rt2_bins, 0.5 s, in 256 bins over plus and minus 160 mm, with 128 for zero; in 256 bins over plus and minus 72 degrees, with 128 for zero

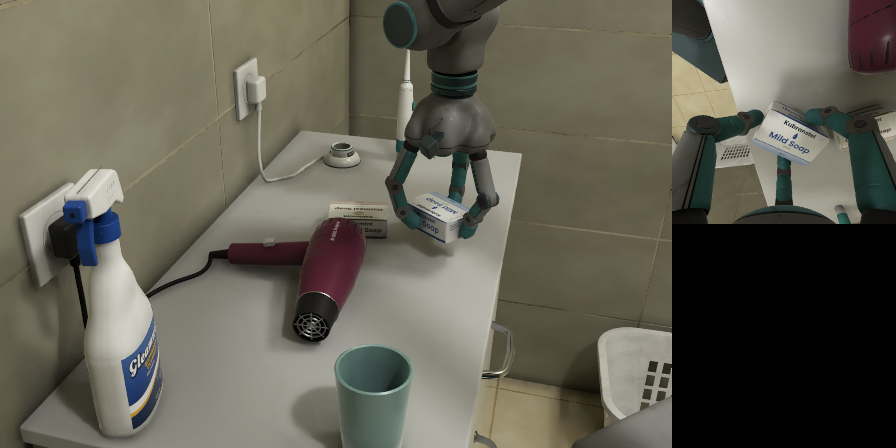R 553 62 62, -1 0 -100, 99 14 -1, 68, tips 0 -43 179, 38 22 179, -38 22 179. Camera -183 636 538, 78 -42 -47, -48 -88 0

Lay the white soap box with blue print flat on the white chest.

0 173 92 125 128 127 59 182 128 128 128 128 129 127 129 128 127
